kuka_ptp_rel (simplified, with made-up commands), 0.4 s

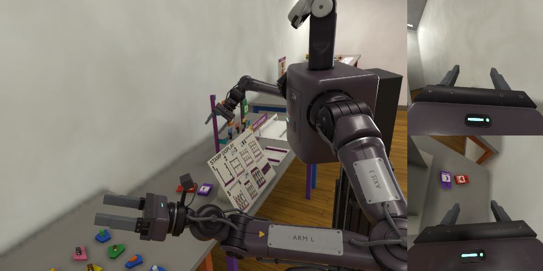R joints -42 51 59 110 -70 2 -2, 412 -486 280, 67 25 -69, 74 -30 60, 74. L joints -2 66 -15 111 42 -14 40, 604 415 483, 92 14 37, 22 -96 -17, 74. Torso joints 784. Base. Camera 359 841 800, 8 -92 -39, -99 -3 -11

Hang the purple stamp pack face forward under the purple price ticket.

R: PTP_REL {A1 10.23, A2 13.40, A3 -23.89, A4 -6.84, A5 5.65, A6 3.25, A7 14.83}
L: PTP_REL {A1 -0.18, A2 0.12, A3 0.10, A4 0.11, A5 0.11, A6 -0.03, A7 0.04}
